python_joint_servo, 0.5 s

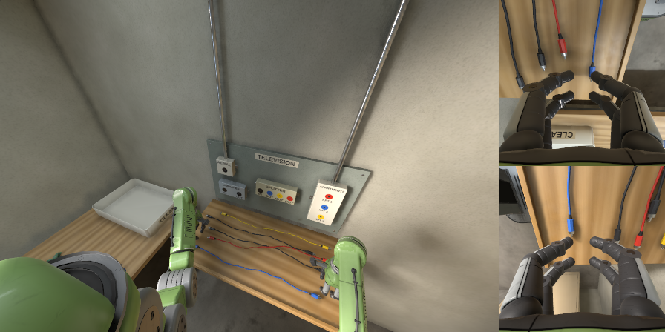R joints -3 -4 24 94 62 -150 67, 456 -172 90, 0 0 -100, 100 -3 0, 24, tips 18 -20 147, 18 20 147, -18 20 147, -18 -20 147. L joints 30 11 23 74 127 139 94, 477 433 91, 0 0 -100, -100 3 0, 24, tips 18 20 146, 18 -20 147, -18 -20 146, -18 20 146. Torso joints 829. Base. Head 19 36. Camera 118 32 842, 77 26 -59, 33 -95 0
right.servo_j([-0.061, -0.075, 0.422, 1.638, 1.075, -2.609, 1.165])
right.gripper.move(0.024)
right.move_thumb(0.018, -0.020, 0.147)
right.move_index(0.018, 0.020, 0.147)
right.move_middle(-0.018, 0.020, 0.147)
right.move_ring(-0.018, -0.020, 0.147)
left.servo_j([0.532, 0.199, 0.399, 1.295, 2.208, 2.424, 1.649])
left.gripper.move(0.024)
left.move_thumb(0.018, 0.020, 0.146)
left.move_index(0.018, -0.020, 0.147)
left.move_middle(-0.018, -0.020, 0.146)
left.move_ring(-0.018, 0.020, 0.146)
torso.move(0.829)
base.move(0.000, 0.000, 0.000)
head.move(0.333, 0.624)

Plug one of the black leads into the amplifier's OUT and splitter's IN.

right.servo_j([-0.055, -0.092, 0.430, 1.655, 1.083, -2.616, 1.166])
left.servo_j([0.533, 0.179, 0.416, 1.311, 2.193, 2.445, 1.633])
base.move(0.069, 0.042, -0.008)
